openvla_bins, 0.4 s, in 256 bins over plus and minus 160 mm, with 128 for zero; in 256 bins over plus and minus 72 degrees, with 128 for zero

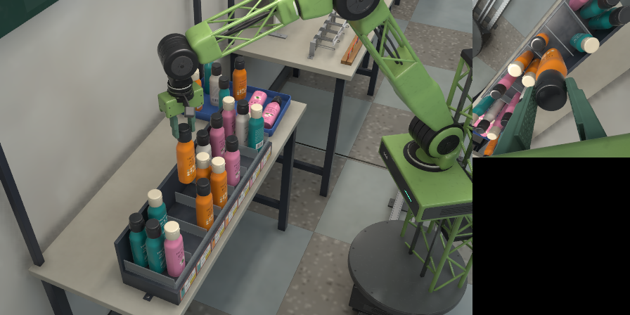R -144 -67 1506, 0 75 67, -82 38 -43, 39. Base. Camera 1374, 0 -74 -67

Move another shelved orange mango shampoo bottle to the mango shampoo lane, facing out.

128 185 180 128 128 128 74 128 128 128
